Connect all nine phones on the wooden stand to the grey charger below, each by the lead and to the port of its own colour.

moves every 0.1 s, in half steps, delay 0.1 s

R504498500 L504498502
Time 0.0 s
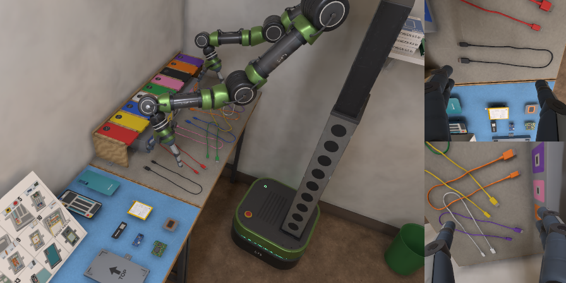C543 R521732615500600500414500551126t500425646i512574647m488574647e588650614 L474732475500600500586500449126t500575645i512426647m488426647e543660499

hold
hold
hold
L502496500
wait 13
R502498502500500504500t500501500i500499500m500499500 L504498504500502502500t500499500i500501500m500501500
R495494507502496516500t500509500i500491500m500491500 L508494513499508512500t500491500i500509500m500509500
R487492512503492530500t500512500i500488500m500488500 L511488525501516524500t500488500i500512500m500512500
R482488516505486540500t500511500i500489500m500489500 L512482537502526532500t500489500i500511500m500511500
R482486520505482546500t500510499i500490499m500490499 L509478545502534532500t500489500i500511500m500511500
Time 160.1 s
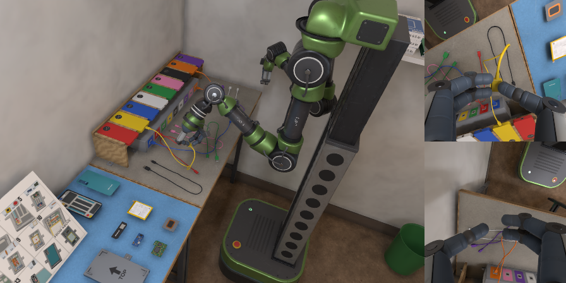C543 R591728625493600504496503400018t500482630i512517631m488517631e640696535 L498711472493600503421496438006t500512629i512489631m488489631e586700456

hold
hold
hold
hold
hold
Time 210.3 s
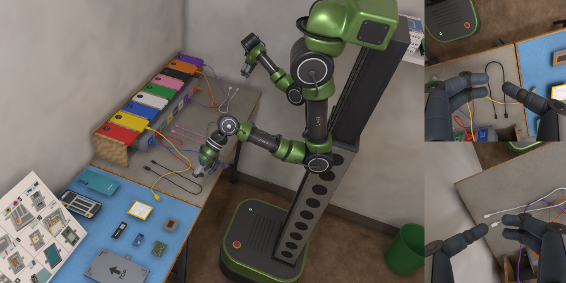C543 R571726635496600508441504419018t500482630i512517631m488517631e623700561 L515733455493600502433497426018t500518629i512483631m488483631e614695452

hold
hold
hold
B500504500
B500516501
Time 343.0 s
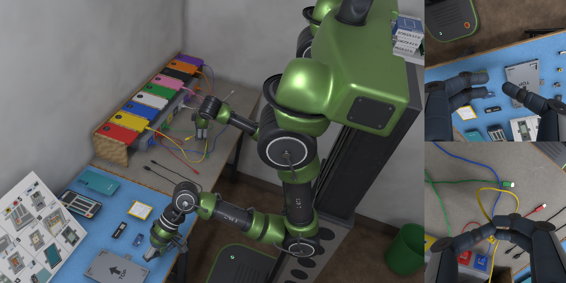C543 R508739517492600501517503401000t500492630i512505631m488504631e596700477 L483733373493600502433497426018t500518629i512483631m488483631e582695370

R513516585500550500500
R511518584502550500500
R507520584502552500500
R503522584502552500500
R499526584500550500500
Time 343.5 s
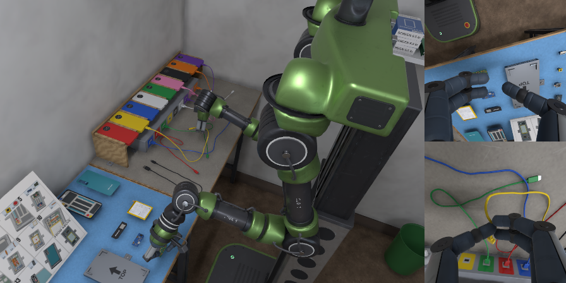C543 R509743535493600504480503402000t500493630i512505631m488504631e587700481 L483733373493600502433497426018t500518629i512483631m488483631e582695370

R497530584500550500500
R493538586500550500500
R491546584502548498500
R489554572502538500500
R490554554502526500500
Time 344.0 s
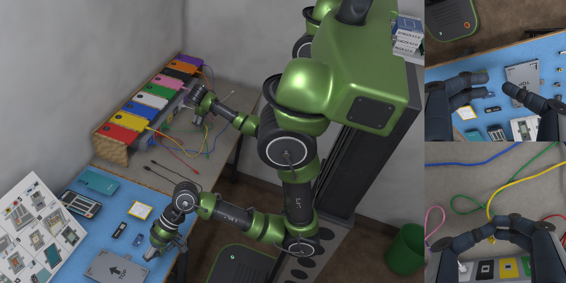C543 R508751552496600506448503415000t500493630i512505631m488504631e574698490 L483733373493600502433497426018t500518629i512483631m488483631e582695370

R495538530502514500500
R497520514
R502506502500502500500
hold
hold
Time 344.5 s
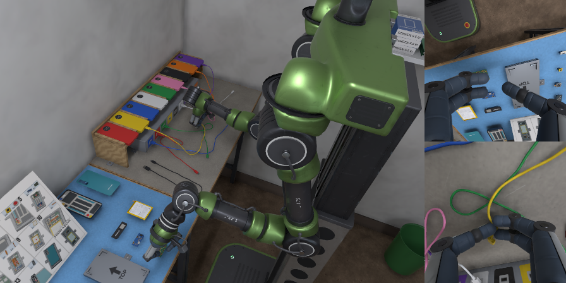C543 R507757558496600507440503420000t500493630i512505631m488504631e570697492 L483733373493600502433497426018t500518629i512483631m488483631e582694370

hold
R500504498510492494500
R500510498520482489500
R502518496529474483500
R502520496533472481500
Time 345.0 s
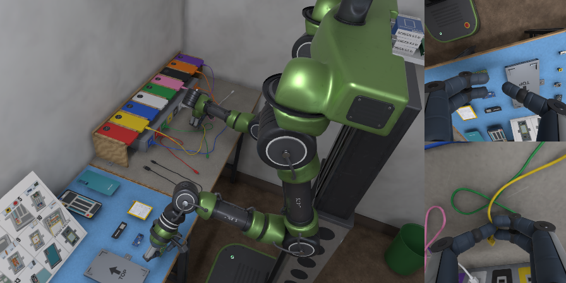C543 R507759558501599515447513416000t500493630i512505631m488504631e571697491 L483733373493600502433497426018t500518629i512483631m488483631e582695370

R504524494533472483500
R502522494531474485500i500496498
R504518496522482489500t500502498i500500499m500499498
R502510496512490494500t500494499i500508500m500507499
Rt500489500i500513500m500513500
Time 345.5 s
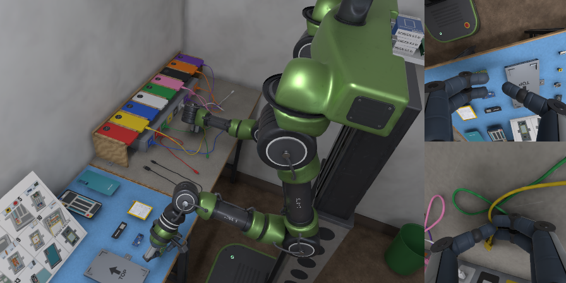C543 R507762558506594534463534414000t500492629i512505630m488505630e573698487 L483733373493600502433497426018t500518629i512483631m488483631e582694370

Rt500488500i500514501m500514500
Ri500514502m500511500
R502502498t500497500i500514503m500509500
Ri500513504m500507501
R500500496i500507503m500504501
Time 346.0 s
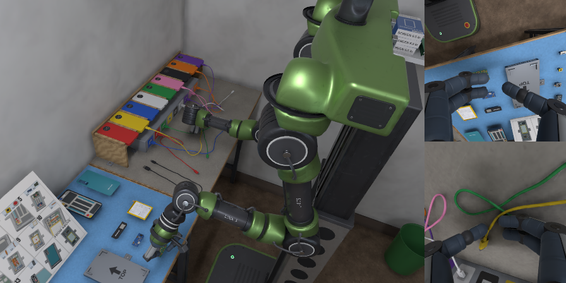C543 R507762558506594534463534413019t500481629i512515628m488519630e574698487 L483733373493600502433497426018t500518629i512483631m488483631e582695370

R498490498498500502500t500502499i500501502m500498500
R492476502494502504500t500504498i500498501m500496499
R478468511486502507500t500504498m500495499
R465468521476504511500
R465478523474502511500t500498502i500503502m500501502
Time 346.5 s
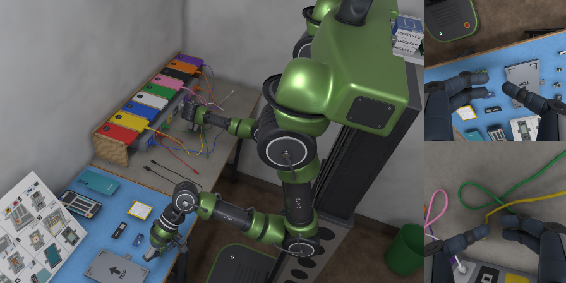C543 R504758559503596527462527412013t500484627i512514629m488515629e571698489 L483734373493600502433497425018t500518629i512483631m488483631e582695370

R477488515482502507500
Ri500503501m500502501
hold
hold
R502498506496512502500
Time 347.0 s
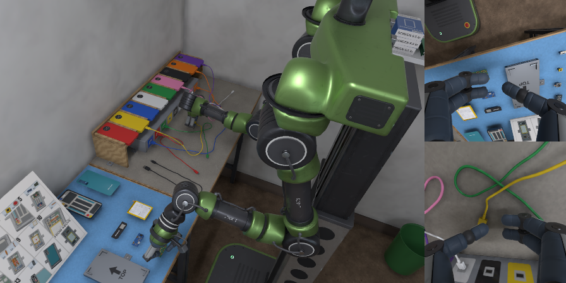C543 R501757561501598520460518410018t500482630i512517631m488517630e568696492 L483733373493600502433497426018t500518629i512483631m488483631e582695370

R501500516494524506500
R501502524490532508500
R503502526490534508500
R503502524490536508500
R503502524490536508500
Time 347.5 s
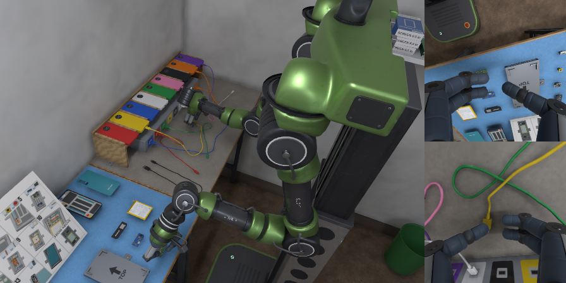C543 R501758565499599514442511419018t500482630i512517631m488517630e563694497 L483733373493600502433497426018t500518629i512483631m488483631e582695370

R503506522490536506500
R503508522490532506500
R503508516494524504500
hold
hold
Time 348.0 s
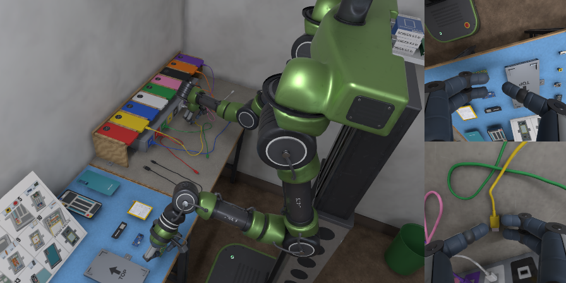C543 R501759569498600508427504432018t500482630i512517631m488517630e559691502 L483733373493600502433497426018t500518629i512483631m488483631e582695370

hold
R502498498
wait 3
R500498498
hold
hold
R502506498498500502500
R502514498
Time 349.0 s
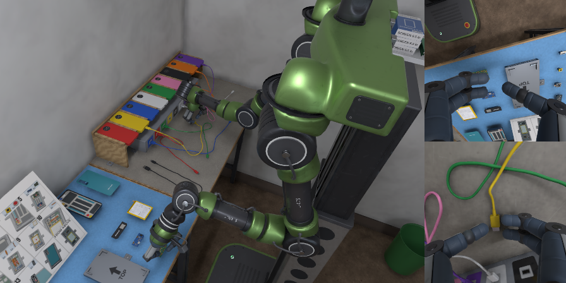C543 R501760569498600508426503432018t500482630i512517631m488517630e558691502 L483733373493600502433497426018t500518629i512483631m488483631e582694370

R502520498
R500518498
R500512498
hold
hold
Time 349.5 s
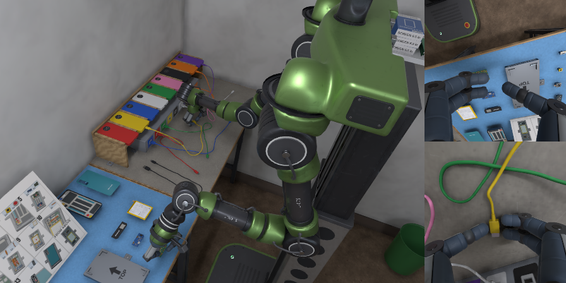C543 R501763569498600507426503432018t500482630i512517631m488517630e558691503 L483733373493600502433497426018t500518629i512483631m488483631e582695370

Rt500504500i500496500m500496500
Rt500505500i500495500m500495500
R502498500t500505500i500495500
Rt500505500i500495500m500495500
Rt500504498i500497499m500497499
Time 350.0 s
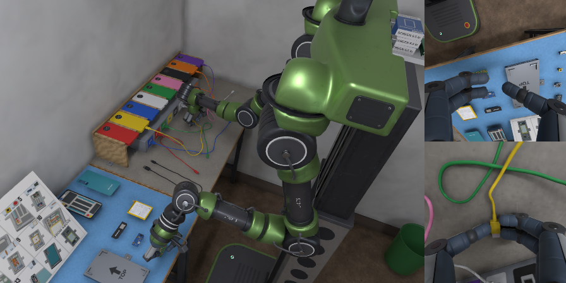C543 R501763569497600507426503432010t500486630i512513632m488513631e558691503 L483733373493600502433497426018t500518629i512483631m488483631e582694370

Ri500497498
Rt500503497
hold
Rt500503499i500496499m500497499
Ri500496499
Rt500504498i500496498m500496498
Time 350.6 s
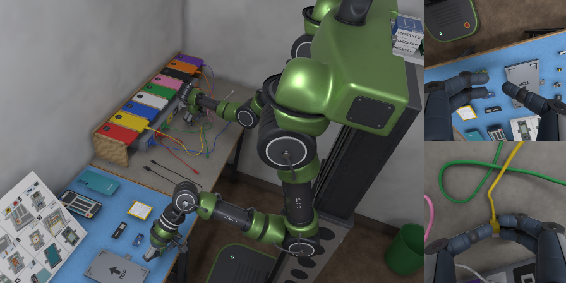C543 R501763569497600507426503432007t500488628i512512631m488512630e558691503 L483733373493600502433497426018t500518629i512483631m488483631e582695370

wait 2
R500486496500498500500t500505497i500495497m500495497
R498470494500492500500
R489452486500482500500t500507497i500494497m500494497
R481442477500472500500t500507496
R471446467500464498500t500508496i500493497
